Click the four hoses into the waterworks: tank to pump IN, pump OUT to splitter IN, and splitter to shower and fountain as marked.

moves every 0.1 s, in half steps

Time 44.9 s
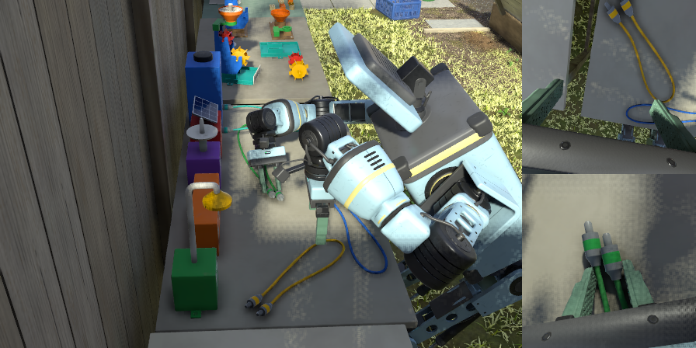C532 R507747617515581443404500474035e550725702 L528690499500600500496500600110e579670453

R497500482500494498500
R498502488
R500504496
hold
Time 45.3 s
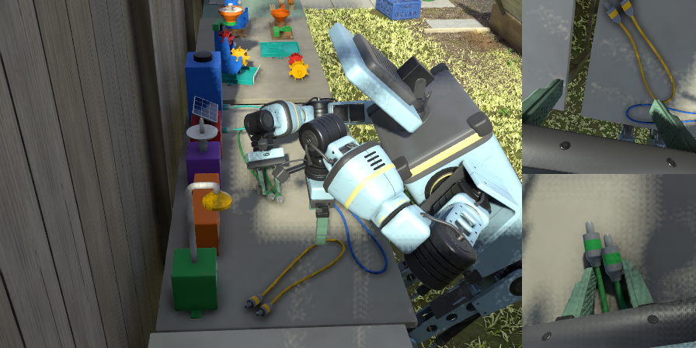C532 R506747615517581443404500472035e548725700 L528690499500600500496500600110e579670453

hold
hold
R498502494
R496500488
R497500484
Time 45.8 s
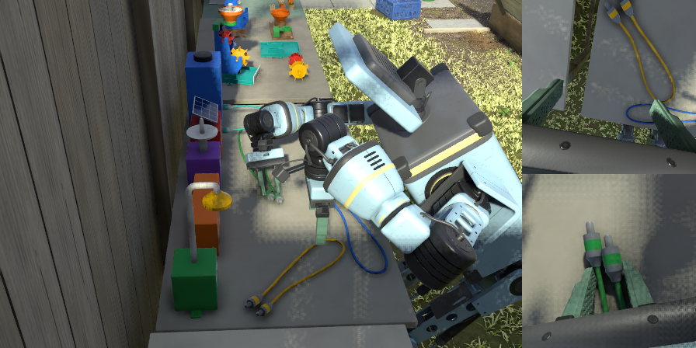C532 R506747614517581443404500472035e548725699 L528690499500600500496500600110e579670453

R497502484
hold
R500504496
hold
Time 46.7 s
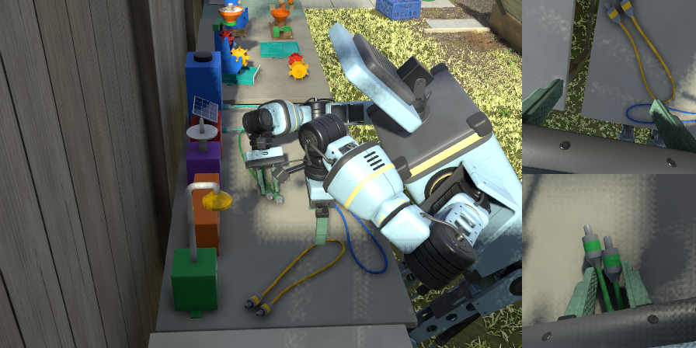C532 R505743611517581443404500472032e545723697 L528690499500600500496500600110e579670453

R498458500
R498474500e492480500
Re498490502
hold
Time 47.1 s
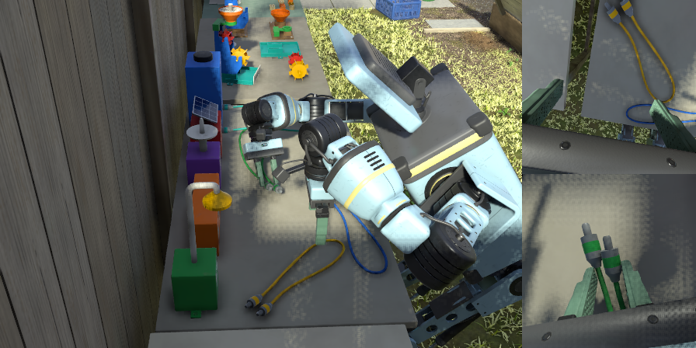C532 R505737611517581443404500472032e544720696 L528690499500600500496500600110e579670453

hold
R500472498
R498446496500504500500
R496452494504524500500
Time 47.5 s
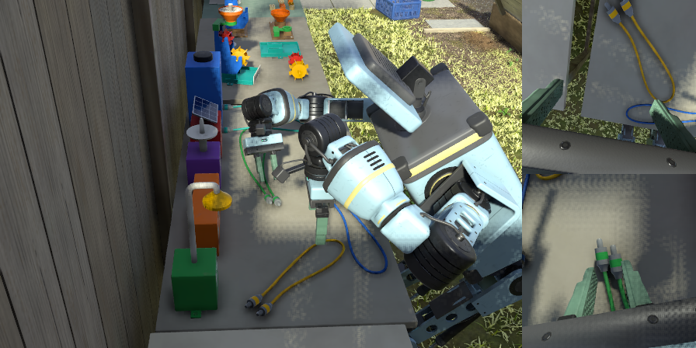C532 R505731611516581443404500473032e542718696 L528690499500600500496500600110e579670453

R494470492506544500500
R492482494506556502500
R492488496506562500500
R492490498506562498500
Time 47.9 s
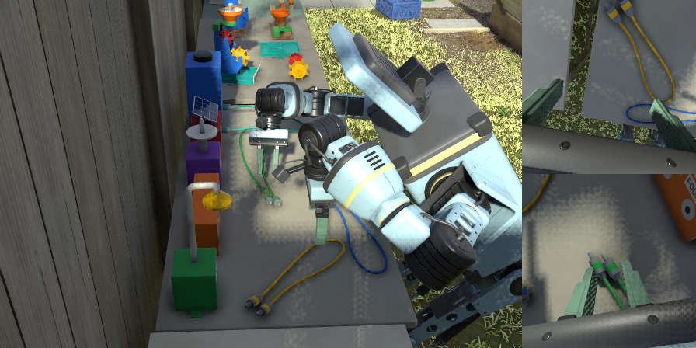C532 R503727609493583445401500513032e544714699 L528690499500600500496500600110e579670453

R492490498506562498500e498474506
R494490498506562496500e490474496
R494490498506564496500
R496492498506564496500
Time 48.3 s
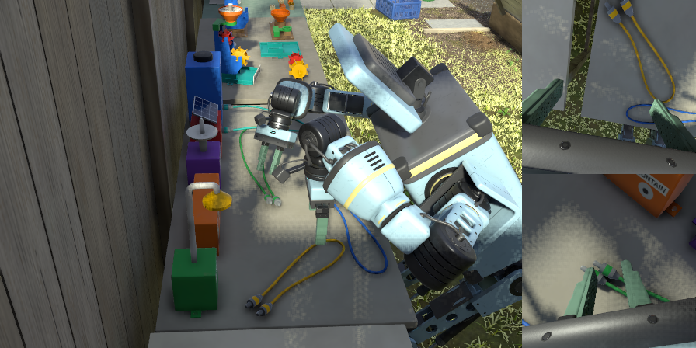C532 R502725609471586458418500557032e542709698 L528690499500600500496500600110e579671453

R496492498506562494500
R498494498504562494500
R498494498502564494500
R500494498502564492500e474474457
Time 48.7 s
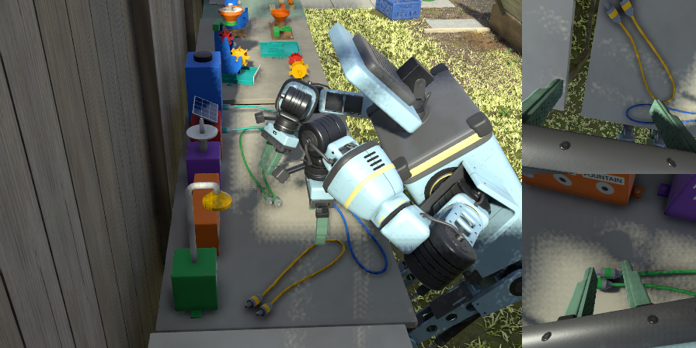C532 R501723608459589479454500589032e536706690 L528690499500600500496500600110e579671453

R500494496502562492500e477450463
R502496496502562492500e481430465
R504496496502562492500e485424465
R504496496500562492500e490424462
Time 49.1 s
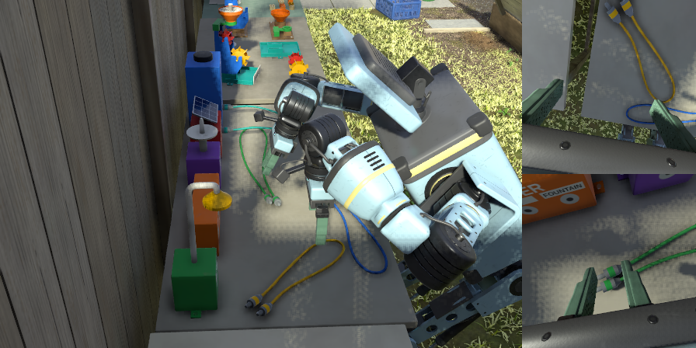C532 R502722608459591501501500600032e532692681 L528690499500600500496500600110e579671453

R504496494498562494500e493424464
R504500494498564494500e500426462
R506500494496564494500e502434460
R506504494496562494500e500456460
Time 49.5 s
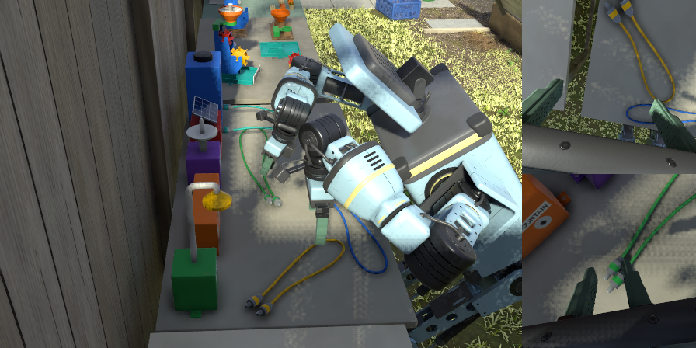C532 R503722607468593517547500588032e531676673 L528690499500600500496500600110e579670453

R506508494494562494500e501462464
R506510494494562494500e499480472
R506508496494562496500e495498476
R506512496494562496500e495502478
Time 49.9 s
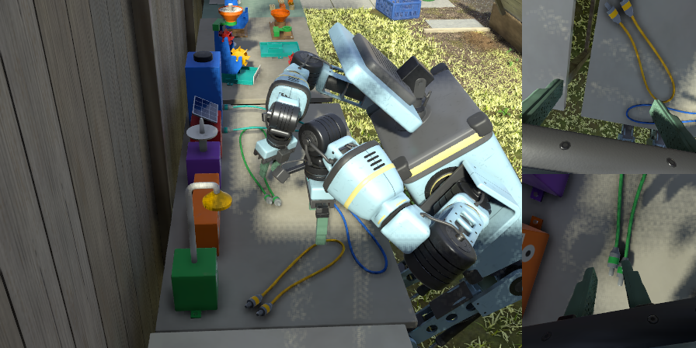C532 R504724605483595526583500556032e531672666 L528690499500600500496500600110e579670453

R504516498494560498500e503484484
R504522498496540498500e502488492
R504526498498520500500
R502520498
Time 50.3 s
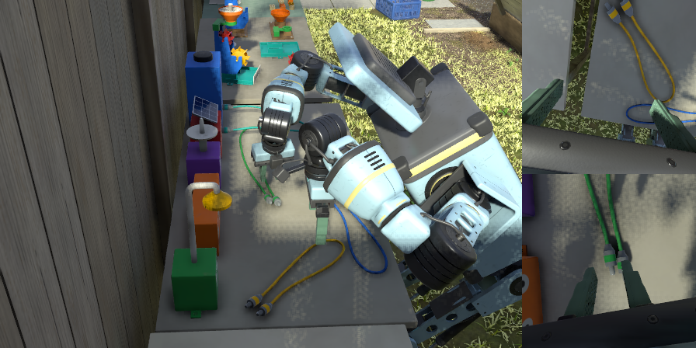C532 R505728605492596527596500527032e531671664 L528690499500600500496500600110e579670453

R500508500
hold
hold
R498500502502484500500
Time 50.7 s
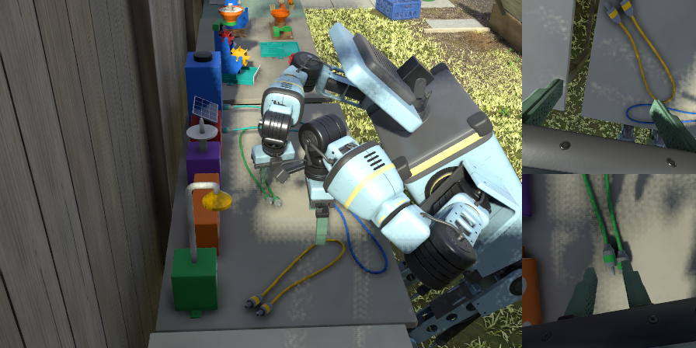C532 R505729605492596527596500528032e531671664 L528690499500600500496500600110e579670453

R496500504504468500500
R494498506504454502500
R494498506506442504500
R492498506506436504500
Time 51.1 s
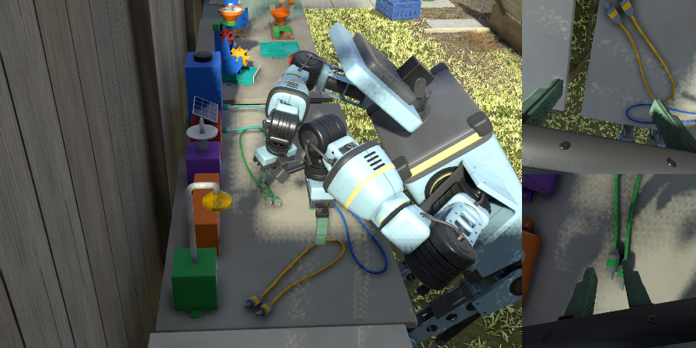C532 R504729606480595525578500563032e531671666 L528690499500600500496500600110e579670453

R492498506506436504500e509494528
R494500506504438506500e511494532
R494500506504438508500
R494498504504436508500
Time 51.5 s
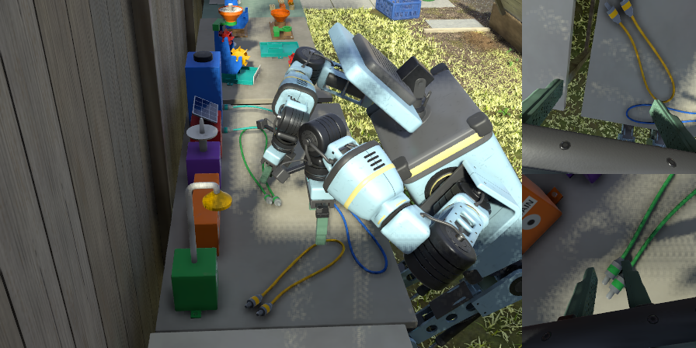C532 R502729607465592515540500592032e533671673 L528690499500600500496500600110e579670453

R494500504504436506500
R494502502502438506500e516506547
R494502502500438508500
R496500502500436508500
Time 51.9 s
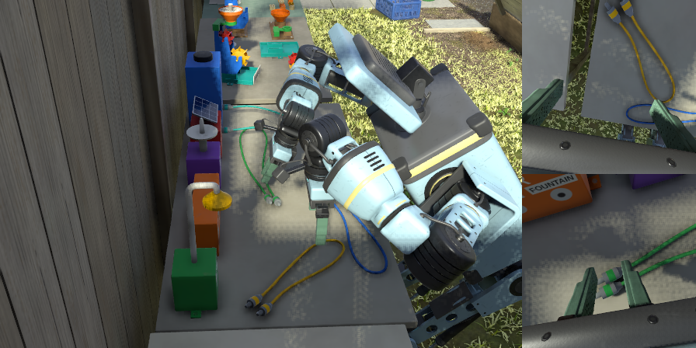C532 R501729608457590499498500600032e536673684 L528690499500600500496500600110e579671453

R498502502500436508500
R498504500498436508500
R498504500496438506500e524524549
R502504500496438506500
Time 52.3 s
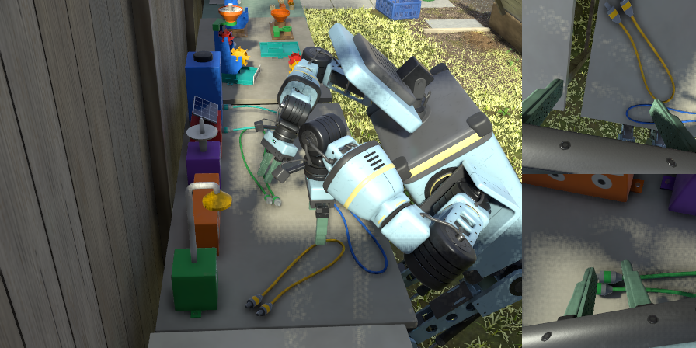C532 R501730608459588474446500584032e541679695 L528690499500600500496500600110e579671453

R502504500496436506500
R504506498496436506500
R504506498494436506500e519522527
R504508500494436504500
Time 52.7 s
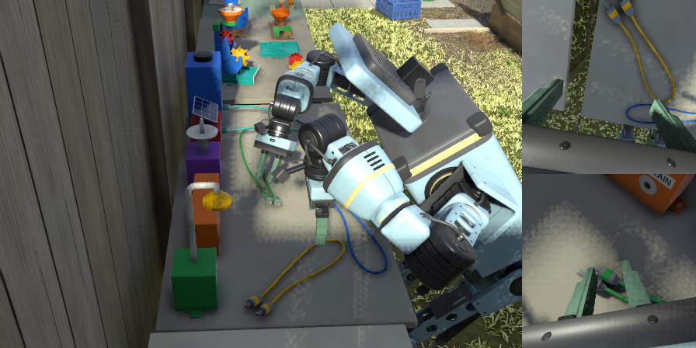C532 R502731607474585453413500549032e546684703 L528690499500600500496500600110e579671453

R506508500494436504500
R506508500492436504500
R508508500492436502500
R508508500492436502500
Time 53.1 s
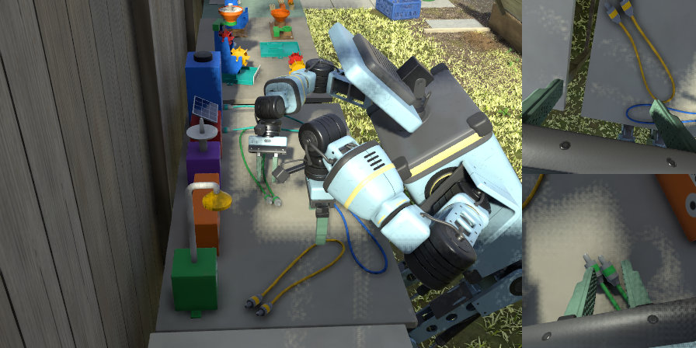C532 R503732608499581441400501503032e546692704 L528690499500600500496500600110e579671453

R510510498492440502500
R506520500496458500500e485518481
R504528502498478500500e490510488
R502520502e498508498
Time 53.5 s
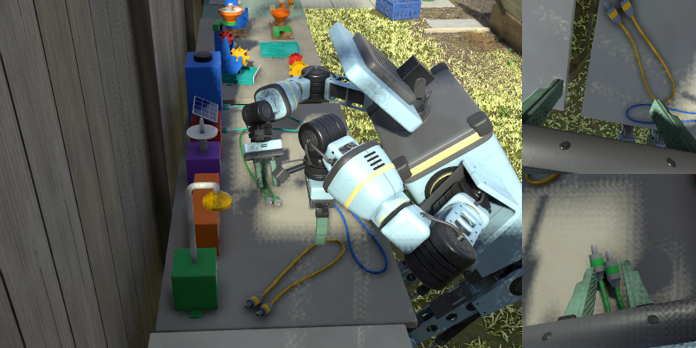C532 R504737608515579441403500476032e543696701 L528690499500600500496500600110e579670453

hold
hold
hold
R485512523502498500492
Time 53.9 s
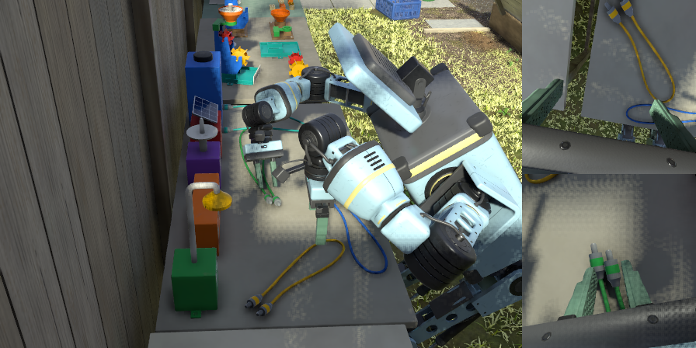C532 R504737608515579441403500476030e543697701 L528690499500600500496500600110e579671453

R472526543504498500500
R479538531
R494542510
R500538500
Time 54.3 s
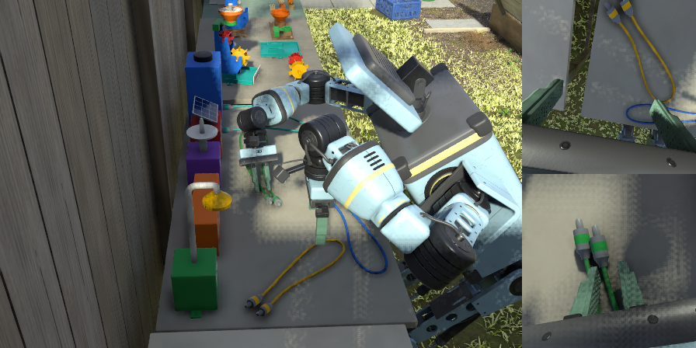C532 R500745614515580442403500475024e544701702 L528690499500600500496500600110e579671453

R500528500502500502500
R500516500
hold
hold
R500504500500500498511
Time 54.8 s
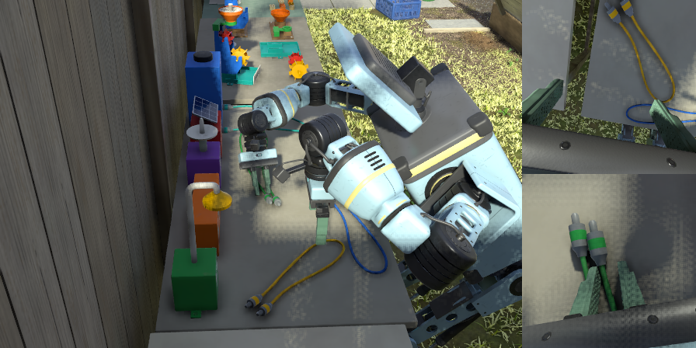C532 R500747614514580442403499475024e544702702 L528690499500600500496500600110e579670453

R502502498
R504500488e496492496
R509500476
R513500473
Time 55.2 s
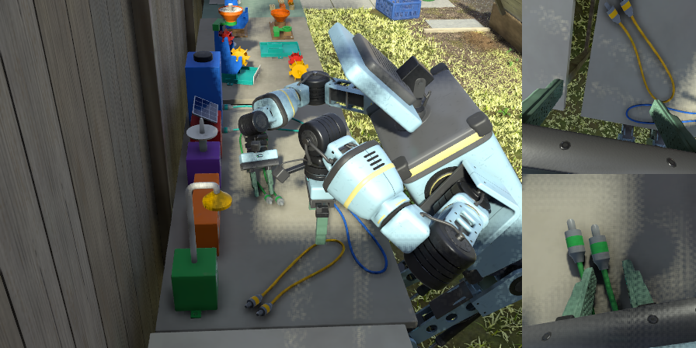C532 R501747611515580442403500475035e543701701 L528690499500600500496500600110e579670453

R513500475
R513502475
R513502477
R509502484
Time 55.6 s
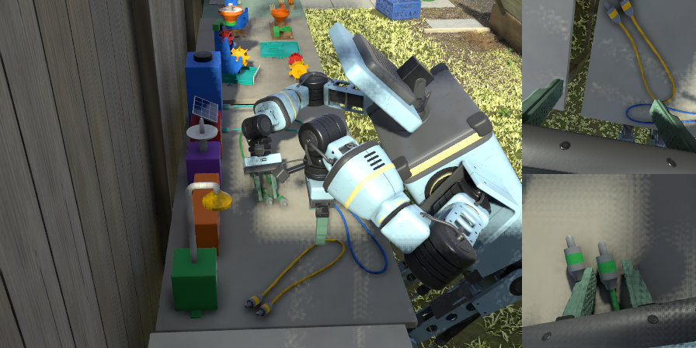C532 R504748606515580442403500475035e542702699 L528690499500600500496500600110e579670453

hold
R500504498
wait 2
R500504498500498500466
hold
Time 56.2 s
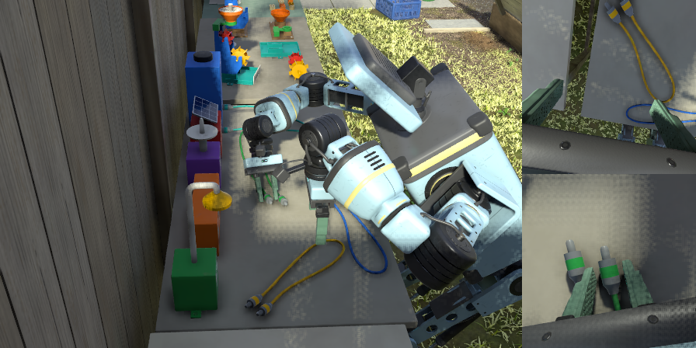C532 R504748605515580442403500475034e542702699 L528690499500600500496500600110e579670453

R500504498500500500500
hold
hold
hold
R502490500
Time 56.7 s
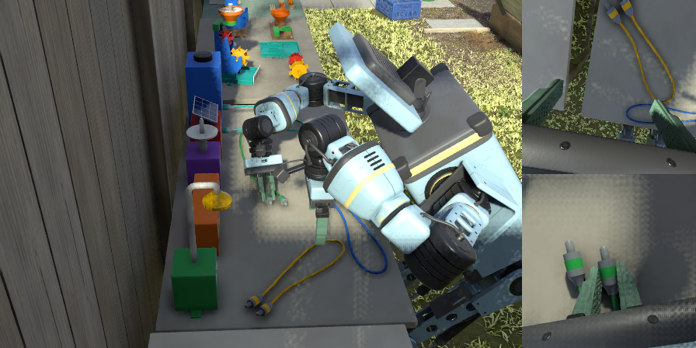C532 R504748605514580442403500475019e542702699 L528690499500600500496500600110e579670453

R502468500
R494440510502514500500e508464512
R489422526504538500500e525448533
R482430547506556500500e540448546
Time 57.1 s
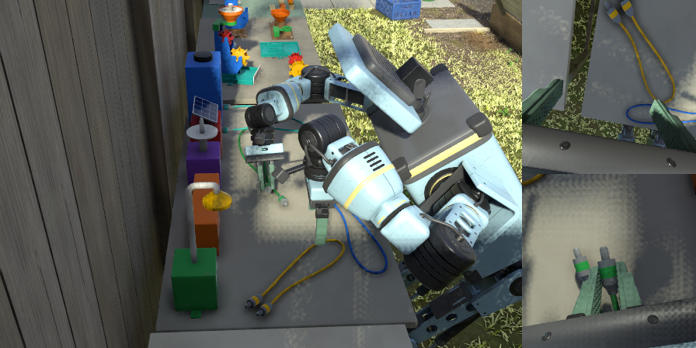C532 R503736608507581442401500488019e544695702 L528690499500600500496500600110e579671453

R477456573506562500500
R474482591506564498500
R476498599506566496500
R476500599508566498500
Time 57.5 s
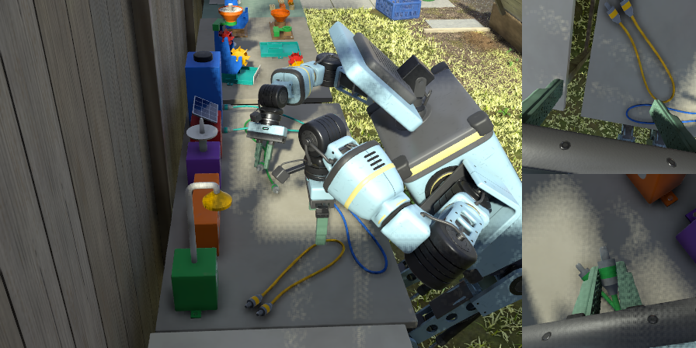C532 R498730626480584449407501537019e557690714 L528690499500600500496500600110e579670453

R476502599508566496500
R478502601506566494500e545492530 Le502500500
R478504601506566494500e541494526
R480502601506566494500e533498519
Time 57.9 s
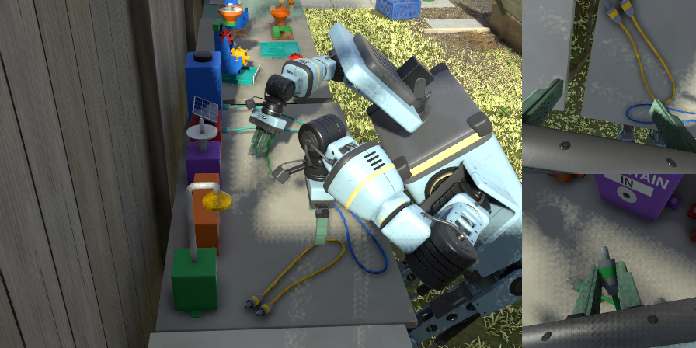C532 R493731648462587468436500577019e567689721 L528690499500600500496500600110e579670453

R480502601504566494500e527500515
R474510599504568494500e516500509
R466524591504568494500e496502498
R459532564502552494500e484504493
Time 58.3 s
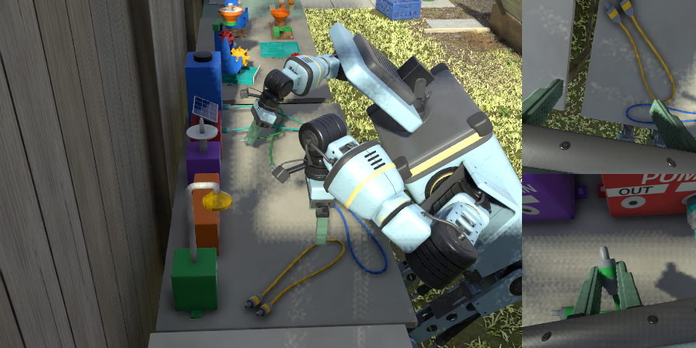C532 R488733668456589489476500597019e570689723 L528690499500600500496500600110e579670453

R461536532500526496500e477504487
R472528511500510498500
R488512502
hold
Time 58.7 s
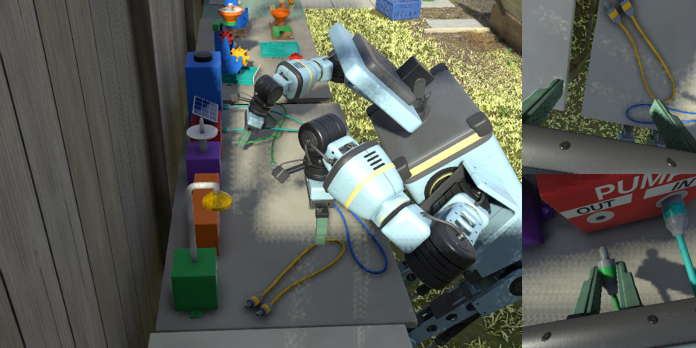C532 R481739674457590498496500600019e567690721 L528690499500600500496500600110e579670453

hold
R500500500
R488498502
R470496505
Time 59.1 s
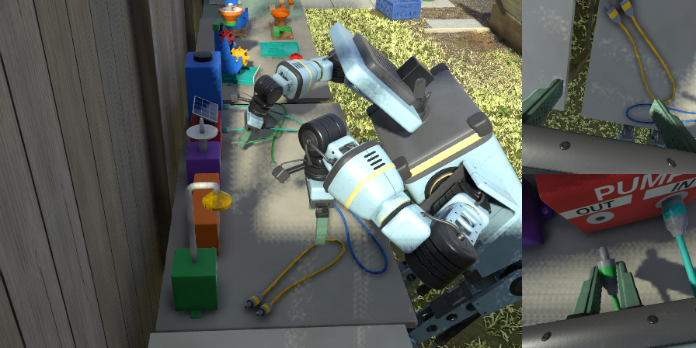C532 R480739675457590498495500600019e566690721 L528690499500600500496500600110e579670453

R464496505
R470498503
R476500501
R478500499
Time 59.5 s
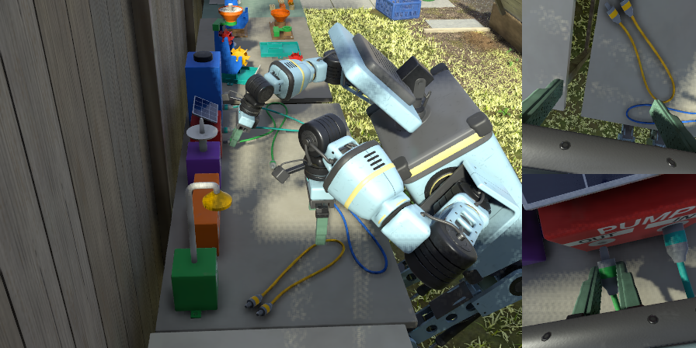C532 R473739675457590498495500600019e562690718 L528690499500600500496500600110e579670453

R478500497
R480500499500500502500
R476500497500500504500
R472500497500500506500
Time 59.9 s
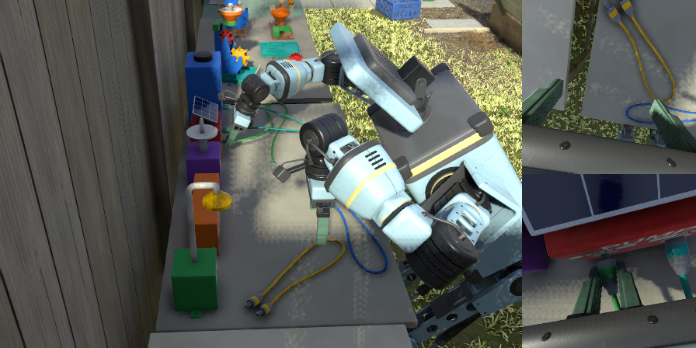C532 R470738675457590498495500600019e559690716 L529690499500600500496500600110e579670453

R472500497500500506500
R466500497500500508500
R464500497
hold
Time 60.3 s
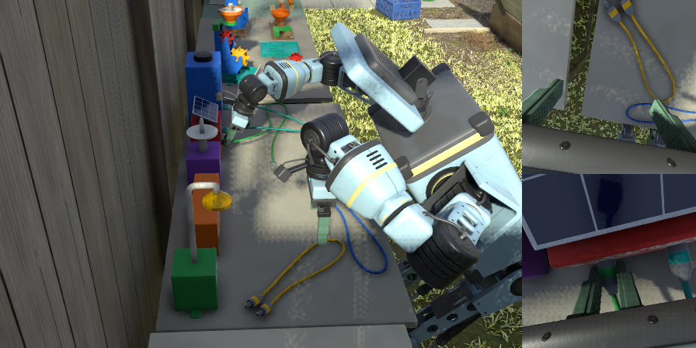C532 R469738675457590498496500600020e558690715 L529690499500600500496500600110e579670453

hold
hold
R482500497500500504500
R494500500500500502500e502492502
R500502500500500498500
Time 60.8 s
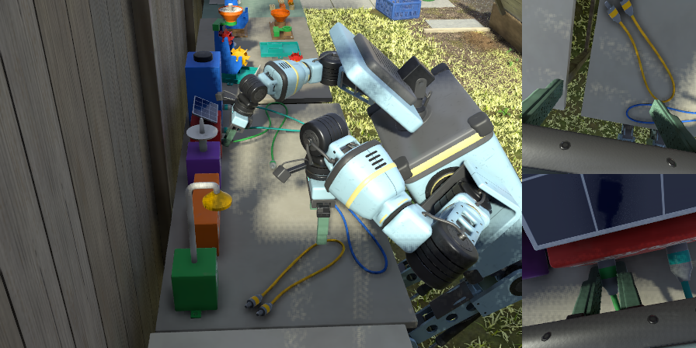C532 R469738675457590498496500600019e558689716 L529690499500600500496500600110e579670453

R506502500
R508502500
hold
hold
R502498500500500500500 B500500500
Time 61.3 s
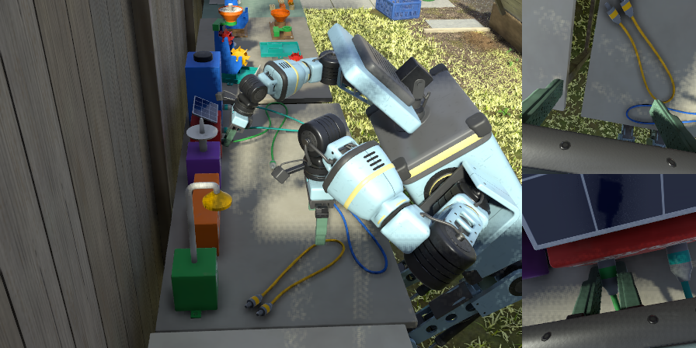C532 R469738675456590498496500600019e558689716 L528690499500600500496500600110e579670453

hold
hold
hold
R500500500
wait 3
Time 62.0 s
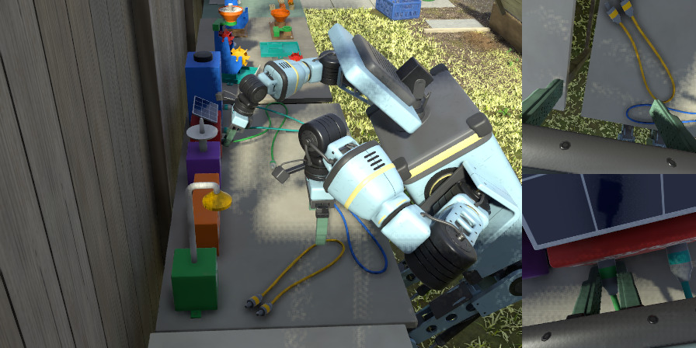C532 R469738675456590498496500600019e558689716 L528690499500600500496500600110e579670453

R500500500500500500513 L500500496
L501500482
R504496500 L502500464e522502489
R520476499500500496500 L502500444e535498485
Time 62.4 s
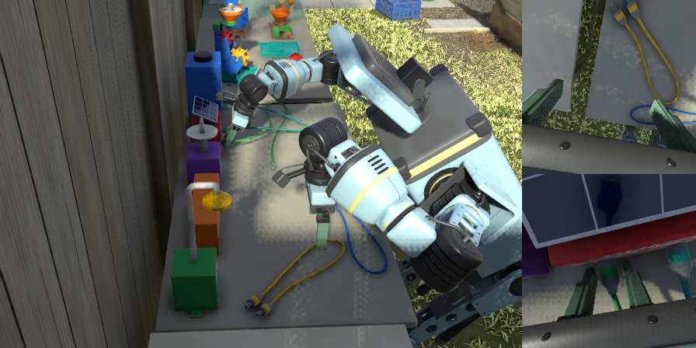C532 R469738675457590498496500600032e559689716 L528690493500600500496500600110e582671451

R536456498500496496500 L503500432e543496484
R545456488500474500500 L504500442e535498487
R547466480498452504500 L502502462e520506491
R549478476498442504500 L499502482e508504496
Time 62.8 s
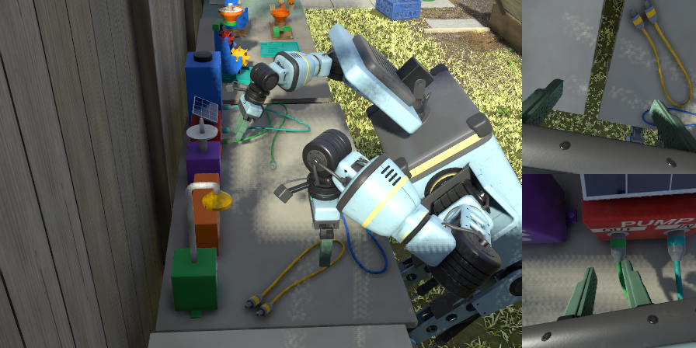C532 R480729672458590487471500596032e565687720 L529690482500600501496499600110e589671449

R549486470498436504500 L498500494500500500500
R549496468498434504500
R549500468498436504500
R551502468496436502500
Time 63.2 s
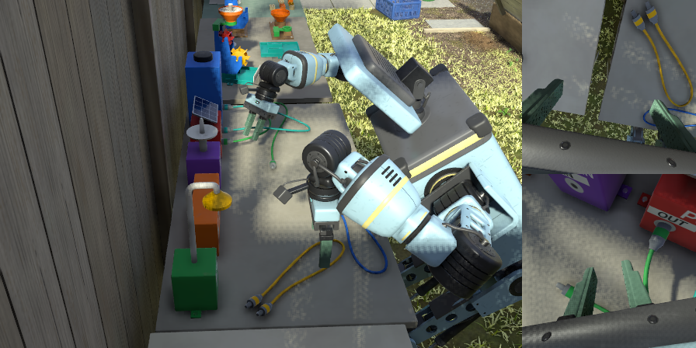C532 R491728665466588467429500571032e572690724 L529690482500600501496499600110e589671449

R551504468496436502500
R553508468496434502500e510504506
R553514470496434502500e504502504
R547524474494434502500e494506498
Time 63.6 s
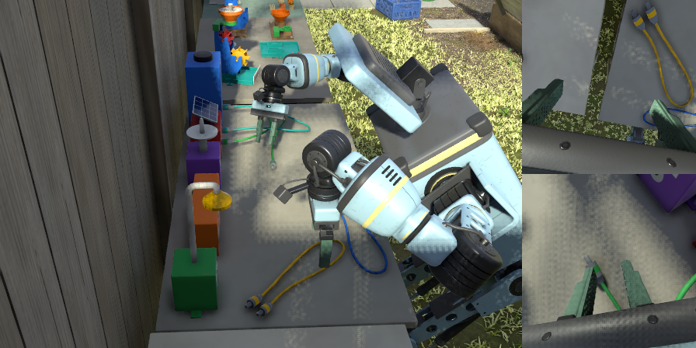C532 R502730658486586452404500528032e575691726 L529690482500600501496499600110e589671448

R541534480494438500500
R527538487496458500500
R512538495498480500500
R504524498
